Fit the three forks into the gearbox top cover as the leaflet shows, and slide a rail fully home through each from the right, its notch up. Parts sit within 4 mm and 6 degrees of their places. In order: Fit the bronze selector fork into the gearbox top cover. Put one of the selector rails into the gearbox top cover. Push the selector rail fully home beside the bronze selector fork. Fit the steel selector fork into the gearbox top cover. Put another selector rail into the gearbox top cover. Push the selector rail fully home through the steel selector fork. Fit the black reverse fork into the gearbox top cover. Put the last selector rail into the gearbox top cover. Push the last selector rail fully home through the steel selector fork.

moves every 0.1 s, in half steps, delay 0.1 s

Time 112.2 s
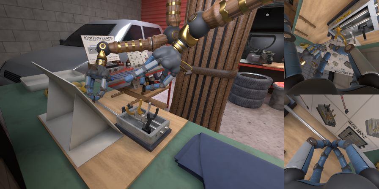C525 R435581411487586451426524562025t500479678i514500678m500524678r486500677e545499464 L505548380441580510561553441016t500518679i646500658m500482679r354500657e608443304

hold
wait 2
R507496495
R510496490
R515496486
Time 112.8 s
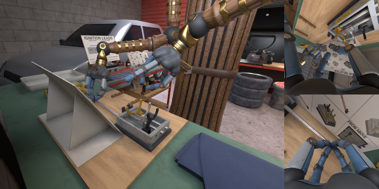C525 R436581411487586451426524562025t500479678i514500678m500524678r486500677e546499464 L505548380441580510561553441016t500518679i646500658m500482679r354500657e607443304

R519496485496500497500t501526483i472503482r523496486
R519496487t501526483
R514496490t501526483
Rt501525483
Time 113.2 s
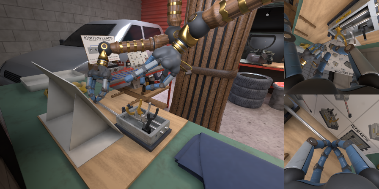C525 R438581408487586451426524563025t500479678i514500678m500524678r486501677e547499464 L505548380441580510561553441016t500518679i646500658m500482679r354500657e607443304

Rt501525483i472502481
Rt501525483
Rt501525483
Rt501525483
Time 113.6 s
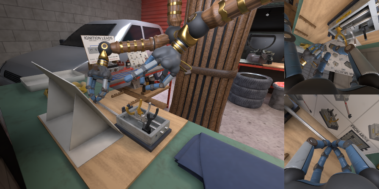C525 R438581408487586451426524563025t500480678i514500678m500524678r486501677e548499464 L504548380441580510561553441016t500518679i646500658m500482679r354500657e607443304

R506500501t501525483
R499500508t501525483r522495486
R489498516t501525483r522496486
R484496521t501526483
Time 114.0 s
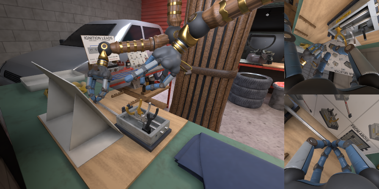C525 R438581408487586451426525562025t500479678i514500678m500524678r486500677e547499464 L505548380441580510561553441016t500518679i646500658m500482679r354500657e608443304

R487496516t501526483m500463474
Rt501526483
Rt501526483i473502482
Rt501526483
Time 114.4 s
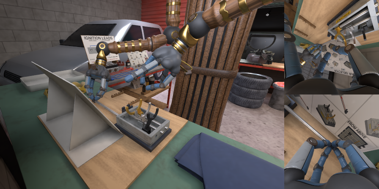C525 R435581411488586451426525562025t500479678i514500678m500524678r486500677e545499464 L505548380441580510561553441016t500518679i646500658m500482679r354500657e608443304

Rt501526483
Rt501526483
Rt501526483
Rt501526483
Rt501526483
Rt501526483
Rt501526482
R507496497t501526482r522496487
R514496492496500497500t501526482
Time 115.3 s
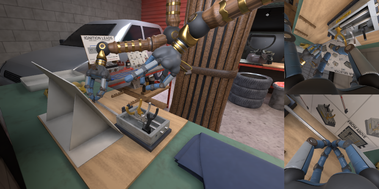C525 R435581411488586451426525562025t500479678i514500678m500524678r486500677e545499464 L505548380441580510561553441016t500518679i646500658m500482679r354500657e607443304

R519496487t501526482
R519496485t501526482
R516496489498500498500t501526482
R514496492t501526482
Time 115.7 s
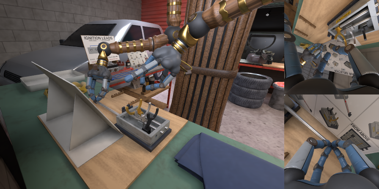C525 R438581409488586450426526562025t500479678i514500678m500524678r486500678e547499464 L505548380441580510561553441016t500518679i646500658m500482679r354500657e607443304

Rt502526483
R511498494t502526483
Rt502526483
Rt502526482
